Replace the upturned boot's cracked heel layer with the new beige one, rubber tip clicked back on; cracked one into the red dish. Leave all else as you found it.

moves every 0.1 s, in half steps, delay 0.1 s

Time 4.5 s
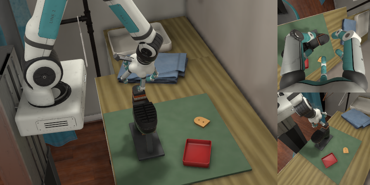C536 R483708564472583549585498552080t500452647i545485647m528538646r472539647l455485646e448570514

hold
R499498498
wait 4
R497498497
R496496495
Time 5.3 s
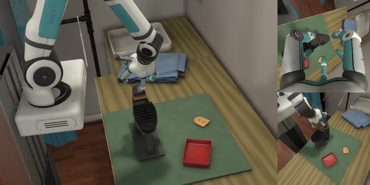C536 R483708564472583548585499552080t500452647i545485647m528538646r472539647l455485646e448570515

hold
R497498497
hold
hold
R495504497497492497500
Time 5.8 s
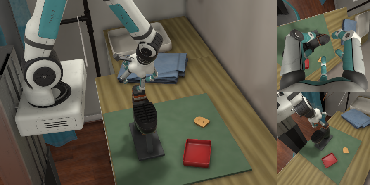C536 R483707564472583548585499552080t500452647i545485647m528538646r472539647l455485646e448570514

R491512499494484494500
R488520502490472489500
R487526504486460484500
R487528506485456480500
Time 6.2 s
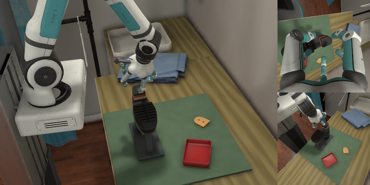C536 R481712564470589535572497569080t500452647i545485647m528538646r472539647l455485646e449571518

R490528508485454480500
R495526510487452479500
R498524513489452478500
R500520519491452478500
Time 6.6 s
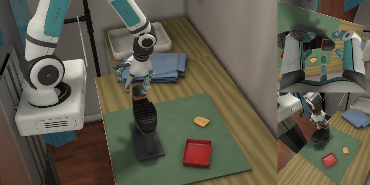C536 R480718566474595517546496589080t500452647i545485647m528538646r472539647l455485646e449573524

R504518524492452477500
R503518528493452479500
R502514533495452478500
R502512537497454478500
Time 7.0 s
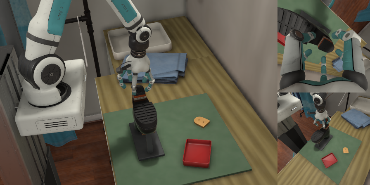C536 R482723573489599503505498600080t500452647i545485647m528539646r472539647l455485646e448575533

R498510539497456480500
R498506532499466485500
R498504520499480492500
R498502507501492496500
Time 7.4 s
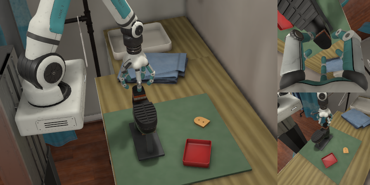C536 R482725580499600500480500598080t500452647i545485647m528539646r472539647l455485646e446577538

hold
R499498496500500500500
hold
R497498499
hold
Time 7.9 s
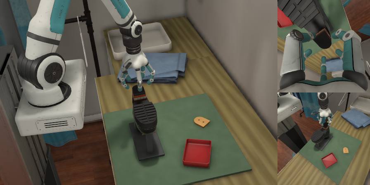C536 R482725581500600500478500598080t500452647i545485647m528539646r472539647l455485646e446577539

hold
hold
R499506496t500504500i496501500m498497500r502497500l503501500
R498516494t500504499i495502499m497496499r503496499l504501499
R498526494502502499500t500513497i483506495m490486496r511485495l517505496
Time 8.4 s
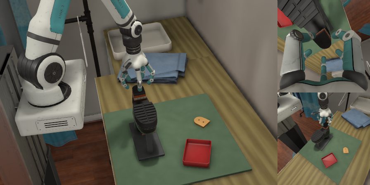C536 R482726581500600500478500598077t500454647i544486647m527537646r473538647l456486646e447578540

R499532496t500501500i499500500m499499500r501498500l502500500
R499528496
R499518496500500500500t500499501i503499502m502502502r498502502l497499502
R497508497t500504501i497501501m498498501r502497501l503501501
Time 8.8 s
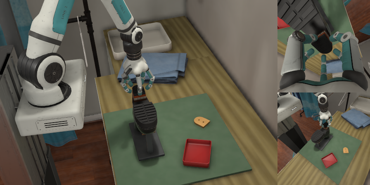C536 R482732580500600500479500598066t500458646i538487646m524533646r476532646l461487646e449580542

R497504499t500505500l504502500
Rt500505500i495502500m497496500r503496500l504502500
Rt500503500i495502500m497496500r504496500l504502500
Rt500501500i495502500m497496500r501499500l504501500
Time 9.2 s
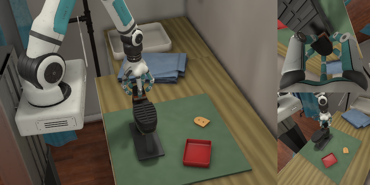C536 R482734580500600500479500598059t500462647i535489647m522530647r478530647l464489646e450581543

Ri495501500m500499500l504501500
Rt500500499i495501500r500500499l505501500
Ri495502499
Rt500506498i493502497m495494497r505493497l506502498
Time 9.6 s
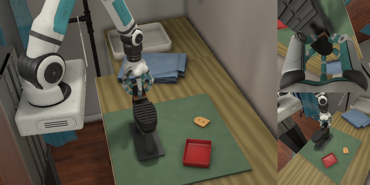C536 R482734580500600500479500598059t500461647i531490647m522529647r478530647l468490647e450581543

Rt500518494i479507489m486481490r515480490l520507490
Rt500527488i467510479m479471480r522470480l533511480
Rt500529486i463511476m477468478r525468477l536511477
Ri464510477m477469478
R497492499l535509478
R498486501m477470479
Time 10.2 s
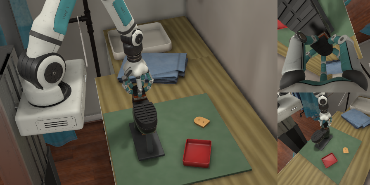C536 R482734580500600500479500598054t500464646i528492645m520526645r479527646l470492646e450581543

R499482503
R497480499
R497478499
R497480497i464509477m476471479l535508478
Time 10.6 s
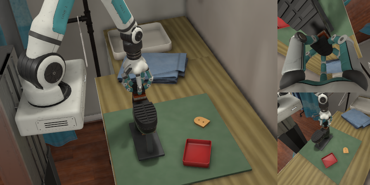C536 R482730581500600500479500598054t500464646i528492645m520526645r479527646l470492645e448579541

R497488497
R499494498
hold
hold
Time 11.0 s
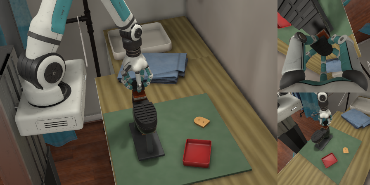C536 R482728581500600500479500598054t500464646i528492645m520527645r479527646l470491646e447578540

hold
R503490497t500529486i464508478r525470478l536508478
R512482498
R537488503
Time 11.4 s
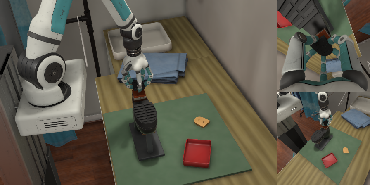C536 R483727581500600500479500598054t500464646i528492646m520527645r479527646l470491646e447578539

R563498505
R585512508
R597522508
R595540508i464508477m475472479r526471478l536507477
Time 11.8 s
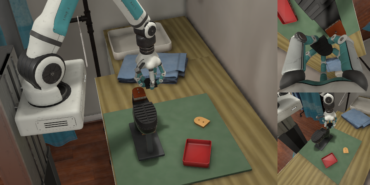C536 R498728583500600500479500598054t500464646i528492646m520527645r479527646l470491646e453582541

R585556508
R569572505
R554584503
R537596503
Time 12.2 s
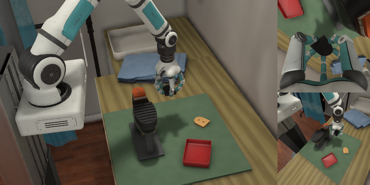C536 R516743584499600500479500598054t500464646i528492645m520527645r479527646l470491646e468595545

R520602502
R508604499i464507477
R501604497
R497600497
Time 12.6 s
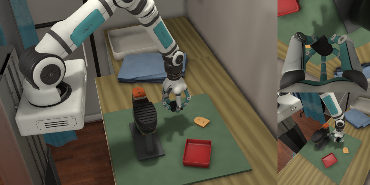C536 R521769585499600500479500598054t500464646i528492645m520527645r479527646l470491646e480618553

R497592497
R497574499
R497554499
R497536499
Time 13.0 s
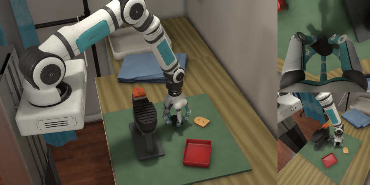C536 R521786585500600500479500598054t500464646i528491645m520527645r479527646l470491646e483633555

R497524499
R497516499i463506477r527472478l537506477
R497514497
R499510498
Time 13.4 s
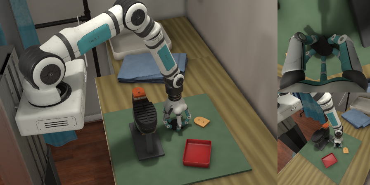C536 R520790585500600500479500598053t500464646i528491646m520527645r479527646l470491646e483637556

hold
hold
R499508498t500515494i480503491m486485492r515484492l520503491
R499506496t500501500i499500500m499500500r500500501l501500500
